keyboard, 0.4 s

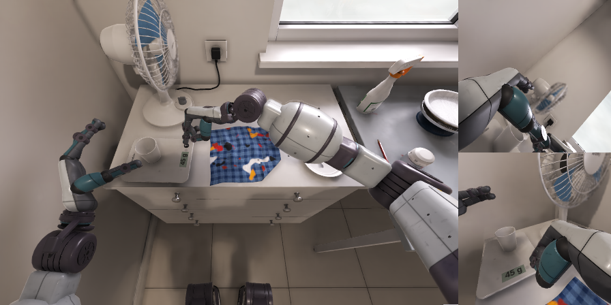R -143 529 369, -49 78 -38, -73 -14 67, 0, tips 30 54 100, 26 59 154, 8 55 93. L -286 391 256, 67 -7 74, 72 32 -62, 119, tips 21 13 152, 30 -130 154, 6 -130 154. Camera 575, 0 86 52, 100 0 0

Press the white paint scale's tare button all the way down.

R> d28 r64 w23 index 0 1 1
